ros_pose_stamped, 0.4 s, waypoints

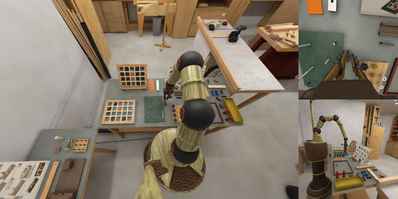R 547 -128 937, 1 0 -100, -7 -100 0, 17. Base. Camera 44 175 1891, 48 -11 -87, -22 -98 0
pose: {position: {x: 0.5474, y: -0.1282, z: 0.9365}, orientation: {x: -0.999, y: 0.036, z: -0.003, w: 0.002}}
gripper: {position: 0.0172}
base: {forward: 0.0000, left: 0.0000, turn_left: 0.000}

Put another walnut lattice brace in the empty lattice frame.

pose: {position: {x: 0.5243, y: -0.1240, z: 0.9027}, orientation: {x: -0.999, y: 0.035, z: -0.003, w: -0.001}}
